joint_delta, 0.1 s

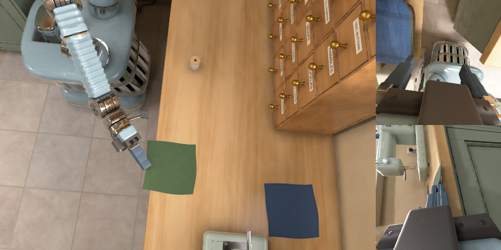R joints 108 -19 46 124 156 29 -80, 378 -653 17, 64 -74 -21, -31 0 -95, 2. L joints -23 7 -1 79 -19 101 19, 424 202 92, 0 0 -100, 0 -100 0, 94. Torso joints 254. Camera 460 -769 870, 4 29 -96, 99 8 7

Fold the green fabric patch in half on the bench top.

R489491497473466429502498
